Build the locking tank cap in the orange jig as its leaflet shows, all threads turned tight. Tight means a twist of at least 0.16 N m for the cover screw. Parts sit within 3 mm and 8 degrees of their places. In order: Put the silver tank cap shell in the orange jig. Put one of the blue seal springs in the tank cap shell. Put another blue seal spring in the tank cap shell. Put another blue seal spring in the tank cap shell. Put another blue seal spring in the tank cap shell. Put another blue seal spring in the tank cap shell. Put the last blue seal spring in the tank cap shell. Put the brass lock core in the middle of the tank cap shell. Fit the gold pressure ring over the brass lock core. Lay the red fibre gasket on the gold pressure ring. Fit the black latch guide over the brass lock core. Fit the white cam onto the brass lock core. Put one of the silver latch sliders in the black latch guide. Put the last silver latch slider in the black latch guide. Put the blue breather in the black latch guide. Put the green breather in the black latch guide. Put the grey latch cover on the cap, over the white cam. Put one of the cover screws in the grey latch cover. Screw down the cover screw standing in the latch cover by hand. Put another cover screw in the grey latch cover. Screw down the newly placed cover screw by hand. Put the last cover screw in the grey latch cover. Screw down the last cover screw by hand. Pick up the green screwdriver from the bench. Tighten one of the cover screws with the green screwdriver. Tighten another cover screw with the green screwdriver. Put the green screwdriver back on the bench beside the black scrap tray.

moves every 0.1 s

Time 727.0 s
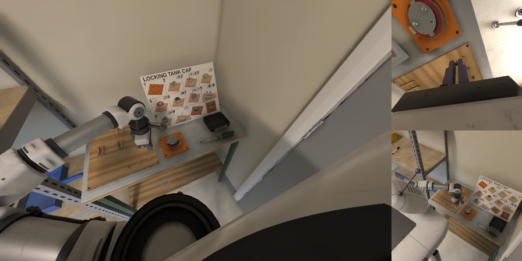C550 R450628332500600499519499402008e403561253

R544500526501497500500
R541501524501497500500
R535503521500498500500
R524506514
R513508507500499500500
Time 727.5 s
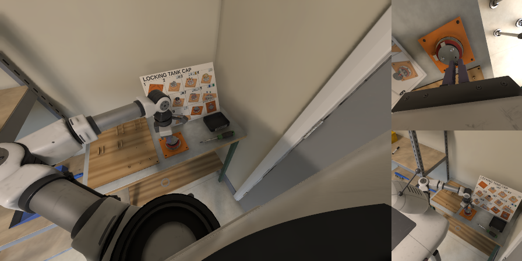C550 R468630343500600499523499403008e408561275

R505506503
hold
R500500500
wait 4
R500504500
R500507500
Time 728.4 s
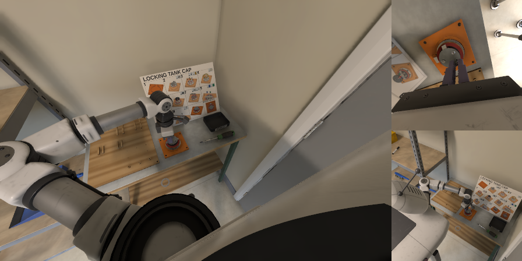C550 R468631343500600500523500403008e408562277

R500509500
R500508500
hold
R500501500
hold
hold
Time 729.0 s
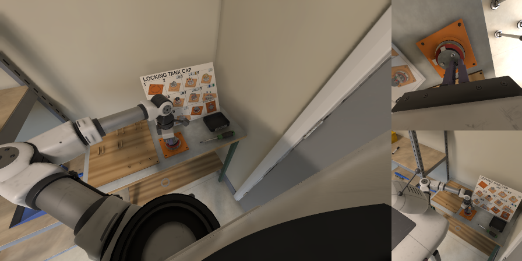C550 R468634343500600500523500403008e408563277

R500501500500523500500
R500501500500546500500e498508499
R500501500500555500500
R500501500500555500500
R500501500500556499500
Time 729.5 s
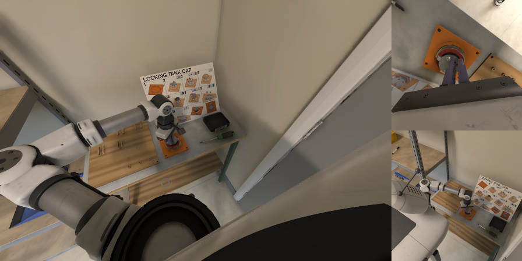C550 R468635343500600500453500412008e408566277

R500501500500556499500
R500501500500556500500
R500501500500556500500
R500501500500556500500
R500501500500556500500
